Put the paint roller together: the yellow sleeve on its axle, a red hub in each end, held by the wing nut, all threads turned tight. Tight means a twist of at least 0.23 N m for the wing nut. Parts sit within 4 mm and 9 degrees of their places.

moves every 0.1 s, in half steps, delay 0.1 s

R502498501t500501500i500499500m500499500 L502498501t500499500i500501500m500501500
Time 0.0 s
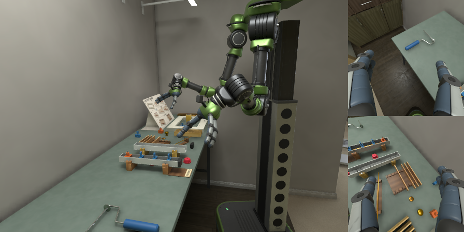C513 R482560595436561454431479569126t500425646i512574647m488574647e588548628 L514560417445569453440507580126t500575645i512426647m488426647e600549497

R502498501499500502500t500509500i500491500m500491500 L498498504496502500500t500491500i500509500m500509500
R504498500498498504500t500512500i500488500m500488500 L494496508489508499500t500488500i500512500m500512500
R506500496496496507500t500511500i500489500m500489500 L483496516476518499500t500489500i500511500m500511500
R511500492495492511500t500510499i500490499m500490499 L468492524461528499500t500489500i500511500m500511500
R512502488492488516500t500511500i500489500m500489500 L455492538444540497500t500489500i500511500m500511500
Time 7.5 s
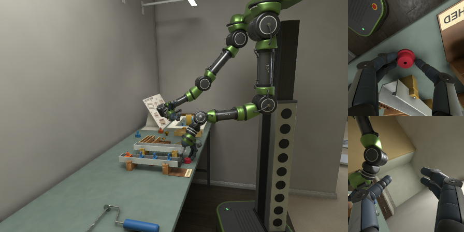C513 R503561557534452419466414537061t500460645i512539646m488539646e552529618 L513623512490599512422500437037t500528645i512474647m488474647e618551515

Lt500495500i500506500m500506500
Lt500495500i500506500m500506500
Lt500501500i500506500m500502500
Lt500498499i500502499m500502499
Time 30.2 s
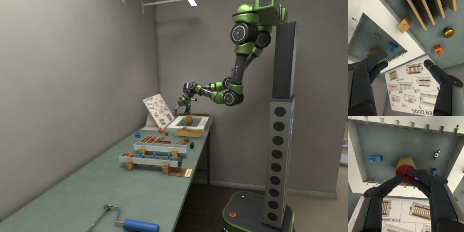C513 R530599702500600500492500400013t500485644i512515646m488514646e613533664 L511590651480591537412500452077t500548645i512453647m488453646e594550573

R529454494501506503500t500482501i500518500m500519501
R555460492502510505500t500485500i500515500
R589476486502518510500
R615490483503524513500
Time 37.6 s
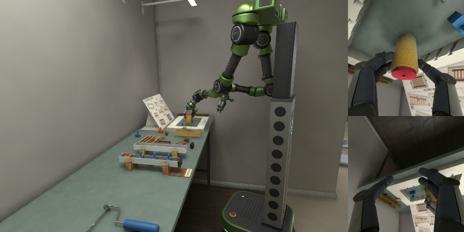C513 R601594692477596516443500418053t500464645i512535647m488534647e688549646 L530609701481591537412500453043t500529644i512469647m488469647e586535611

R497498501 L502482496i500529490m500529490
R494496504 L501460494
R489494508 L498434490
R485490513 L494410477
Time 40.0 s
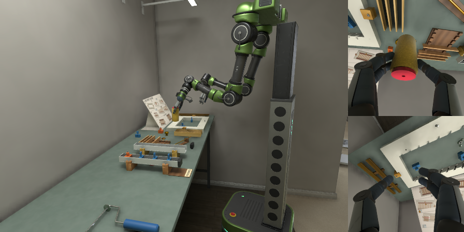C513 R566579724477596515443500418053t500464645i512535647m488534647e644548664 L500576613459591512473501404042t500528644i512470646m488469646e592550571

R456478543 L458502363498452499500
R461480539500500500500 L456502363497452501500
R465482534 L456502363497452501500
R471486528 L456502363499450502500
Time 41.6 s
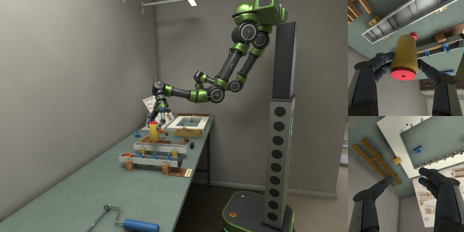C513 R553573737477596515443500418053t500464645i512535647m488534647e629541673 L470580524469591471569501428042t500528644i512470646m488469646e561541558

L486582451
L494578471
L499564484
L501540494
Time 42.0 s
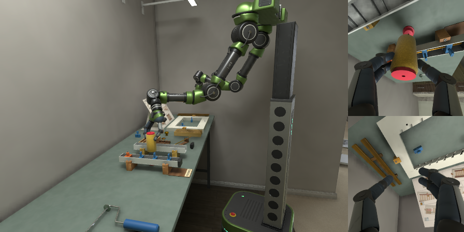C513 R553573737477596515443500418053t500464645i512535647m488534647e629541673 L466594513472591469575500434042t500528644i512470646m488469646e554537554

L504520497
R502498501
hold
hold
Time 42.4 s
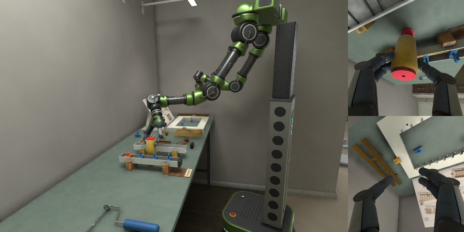C513 R553573737477596515443500418053t500464645i512535647m488534647e629541673 L466598512472591469575501434042t500528644i512470646m488469646e554536553

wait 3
R505498503 L504496502
L503496504
hold
hold
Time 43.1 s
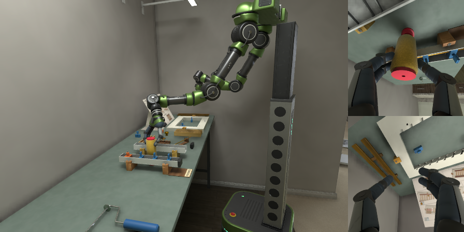C513 R553573737477596515443500418053t500464645i512535647m488534647e629541673 L466598513472591469575501434042t500528644i512470646m488469646e554536553

hold
L505506498
R504500500 L505516494503500499500
L506524492505500498500
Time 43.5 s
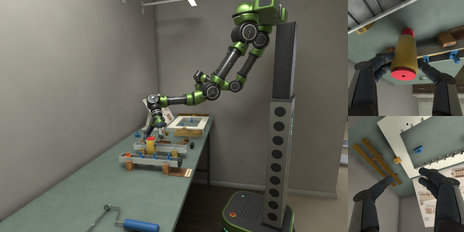C513 R553573737477596515443500418053t500464645i512535647m488534647e629541673 L466598513472591469575501434042t500528644i512470646m488469646e554536553

L504524493
L504522495
L503520499502500501500
L503518499
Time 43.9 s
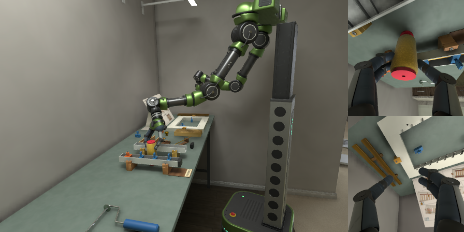C513 R553573737477596515443500418053t500464645i512535647m488534647e629541673 L466603511473592471575501434042t500528644i512470646m488469646e553536552

L502520501
L504522502
L504524502
L504526500
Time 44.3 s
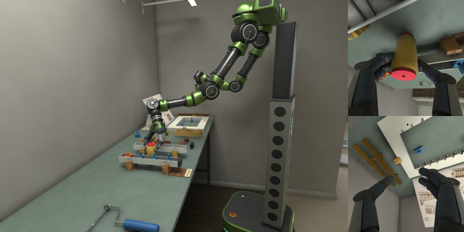C513 R553573737477596515443500418053t500464645i512535647m488534647e629541673 L466606511472592471575502434042t500528644i512470646m488469646e552535552

L504524500
L504518500
hold
hold
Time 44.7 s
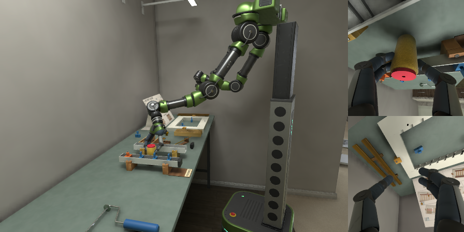C513 R554573737477596515443500418053t500464645i512535647m488534647e629541673 L466608511472591471575502434042t500529644i512470646m488469646e551534552

L504514500
Lt500469489m500530489
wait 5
L506514501
hold
hold
R499498497 L506504501
R498500495 L505488503
R496502489 L507462504
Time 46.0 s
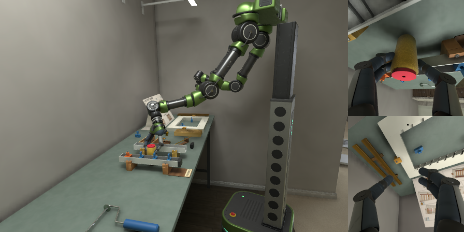C513 R553573737477596515443500418053t500464645i512535647m488534647e629541673 L466608512472591471575502434042t500529644i512470646m488469646e551534552

R497504483 L505430504
R497506479 L505404507
R497508474 L507394512
R494510468 L510394525499502502500
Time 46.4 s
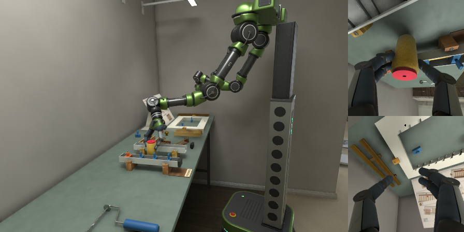C513 R552574735477596515443500418053t500464645i512535647m488534647e629541672 L466600512472592471575502434042t500529645i512471646m488470646e554536553

R490512462 L511398541497506505500
R487514454 L517404566497512512500
R484516450 L518414591497514519500
R484518446 L497434606505508531500
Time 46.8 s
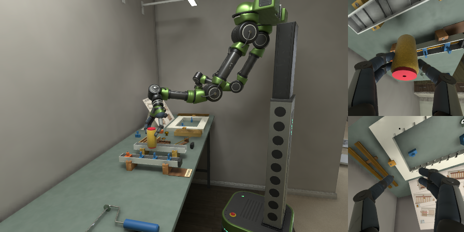C513 R550576728477596516443500418053t500464645i512535647m488534647e630542669 L468582520468590472572504431042t500529645i512471646m488470646e560540557

R485518444 L468452611515498543500
R484520441500498500500 L441468611525490550500
R482520442 L425476612533484552500
R482520442 L422478613539480552500
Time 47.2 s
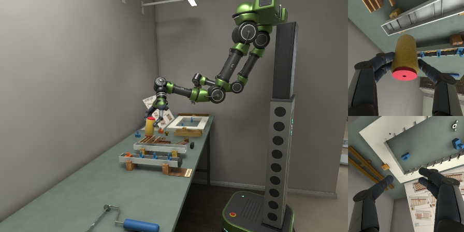C513 R547579720477596516444500417053t500464645i512535647m488534647e629543666 L463574535451584476570522432042t500529645i512471646m488470646e563542561

R482518442 L426476615544476551500
R484518441 L432470620550472549500
R484518441 L441466625553468546500
R485518444 L451464627558464542500
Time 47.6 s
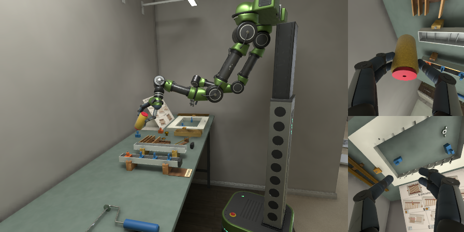C513 R544583709478596516444500417053t500464645i512535647m488534647e629543662 L449570557429569487565559453042t500529645i512471646m488470646e561541565

R484516446 L458466631563460535500
R485516448 L468464634568458529500
R485514453 L475464637574456523500
R487514458 L488462639575454515500
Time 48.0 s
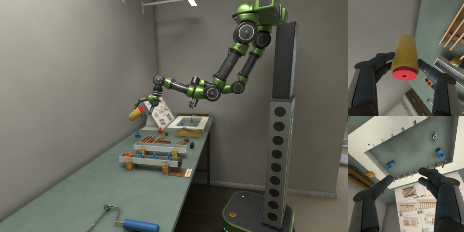C513 R541585701478596516444500417053t500464645i512535647m488534647e628543660 L442565575419558491559580486042t500530645i512471646m488470646e559540568

R491512464 L498460640579454507500
R494510471 L510460639579454499500
R496506476 L519460638579454490500
R497504483 L529462637578456482500
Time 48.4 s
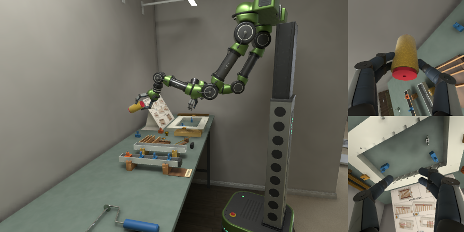C513 R539588695477596516444500417053t500464645i512535647m488534647e627542658 L440559598418556494551579535042t500530645i512471646m488470646e558538573

R499502488 L538462637574458476500
L547462632570462470500
L552464630569464465500
L558464627566468461500
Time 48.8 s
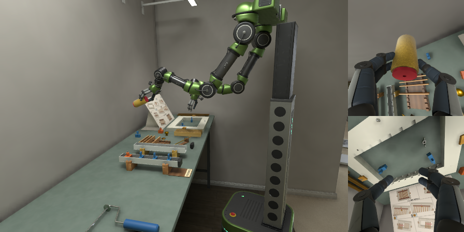C513 R538588693477596516444500417053t500464645i512535647m488534647e626542657 L446553623427569502544545578042t500530645i512471646m488470646e555535580

L564466625561470457500
L570466621559474453500
L573468618555476451500
L577468616552478448500
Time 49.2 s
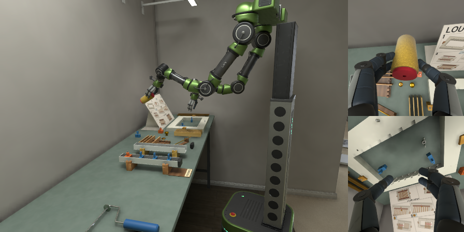C513 R538588693477596515444500417053t500464645i512535647m488534647e626542657 L456548643444581516535505594042t500530645i512471646m488470646e554533584

L580470613549480446500
L584472610548484443500
L589474608547486441500
L591472605543488439500
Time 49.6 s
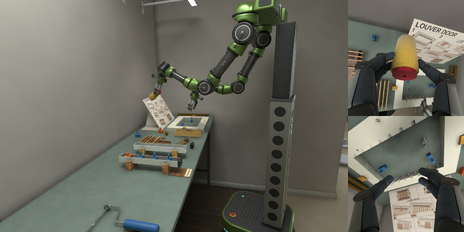C513 R538588693477596515444500417053t500464645i512535647m488534647e626542657 L468544660464588532522474594042t500530645i512471646m488470646e555533587

L593472601542490438500
L592470594540494437500
L595470589538496436500
L592470581534498434500
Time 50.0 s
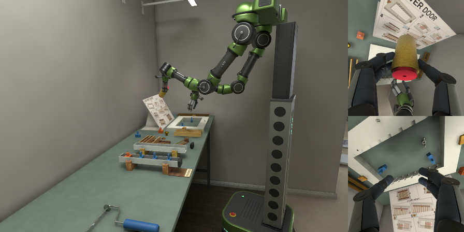C513 R538588693477596515444500417053t500464645i512535647m488534647e626542657 L483540677492585552503448585042t500530645i512471646m488470646e556532591

L592470576532500435500
L585470568530502439500
L576474559526502446500
L558478544520502459500
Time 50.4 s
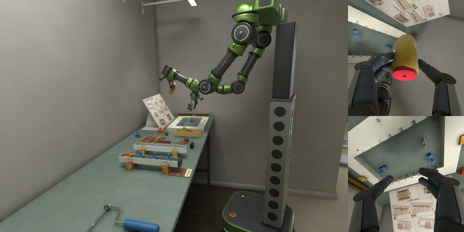C513 R538588693477596515444500417053t500464645i512535647m488534647e626542657 L498535690521572566481436575042t500530645i512471646m488470646e558532593

L540486531514500471500
L525490517508500484500
hold
hold
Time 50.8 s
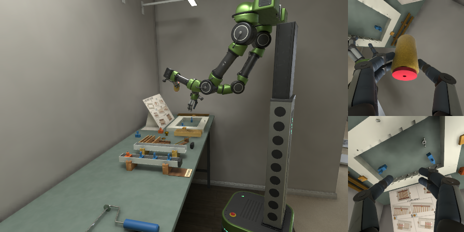C513 R538588693477596515444500417053t500464645i512535647m488534647e626542657 L505532697534560572469434569042t500530645i512471646m488470646e560533594

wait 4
L503500499
hold
L504500497
hold
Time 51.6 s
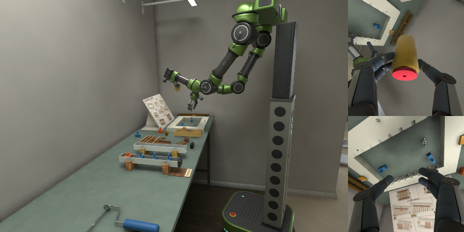C513 R538588693477596515444500417053t500464645i512535647m488534647e626542657 L506532697535559573468434568042t500530645i512471646m488470646e560533594

hold
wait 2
B499502500
B499506501
B498510502
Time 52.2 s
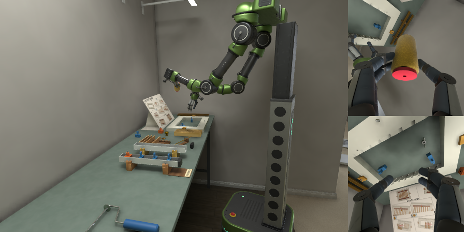C513 R538588692477596515444500417053t500464645i512535647m488534647e626542657 L506533697534559573468435569042t500530645i512471646m488470646e560533594

B497514503
B495518503
B495523504
B494527504
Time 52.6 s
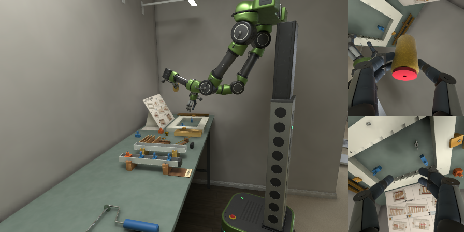C513 R535588685477596515445500417053t500464645i512535647m488534647e624542651 L503533689534559573467435568042t500530645i512471646m488470646e558533587

B493530505
L501498498 B492533506
B491537507
B490541507
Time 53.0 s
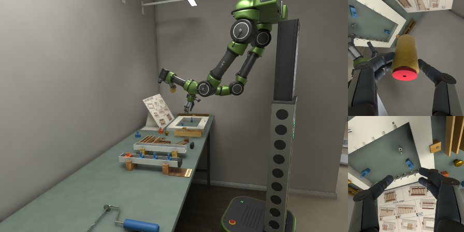C513 R528588669477596515446500416053t500464645i512535647m488534647e619542638 L496532673533559574466434568042t500530645i512471646m488470646e553533573

B490544507
B489547508
B488550508
B487552509
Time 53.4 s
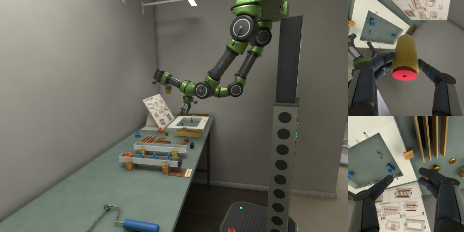C513 R519588647477596514448500414053t500464645i512535647m488534647e611542619 L487532650531559574465434567042t500530645i512471646m488470646e547533553

B486555509
B485558510
B485560510
B484561511
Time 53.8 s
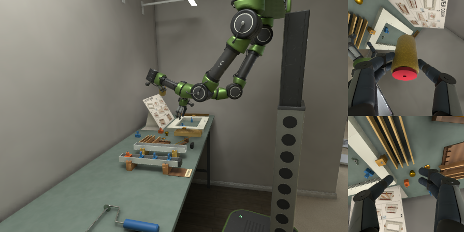C513 R509588620476596514451500413053t500464645i512535647m488534647e602543595 L477532621529559575463434566042t500530645i512471646m488470646e540533527

B484563511
B484566511
B483567511
B483568511
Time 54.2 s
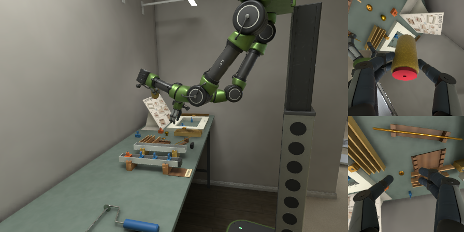C513 R497588583476596513454500411053t500464645i512535647m488534647e589542558 L464532584526559576460434564042t500530645i512471646m488470646e530533488

B483568512
B483569512
B483570512
B483570511
